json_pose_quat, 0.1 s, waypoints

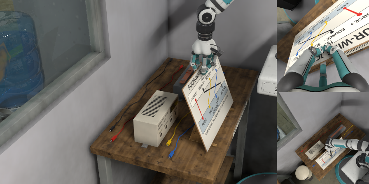R 402 148 269, 0 0 -100, 100 1 0, 15, tips 0 -6 147, 11 -2 148, 10 17 147, -11 17 147, -11 -3 148. Base. Camera -12 1611 1069, 38 -77 -51, -91 -42 -5
{"arm": {"position": [0.402, 0.148, 0.269], "rotation": [0.002, -0.703, -0.711, -0.001], "gripper": 0.015, "thumb": [0.000, -0.006, 0.147], "index": [0.011, -0.002, 0.148], "middle": [0.010, 0.017, 0.147], "ring": [-0.011, 0.017, 0.147], "little": [-0.011, -0.003, 0.148]}, "base": [0.000, 0.000, 0.000]}

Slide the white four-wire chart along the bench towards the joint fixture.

{"arm": {"position": [0.389, 0.112, 0.269], "rotation": [0.003, -0.674, -0.739, 0.000], "gripper": 0.000, "thumb": [0.000, -0.002, 0.144], "index": [0.004, 0.000, 0.144], "middle": [0.008, 0.012, 0.144], "ring": [-0.008, 0.012, 0.144], "little": [-0.005, 0.000, 0.144]}, "base": [0.001, 0.001, 0.000]}
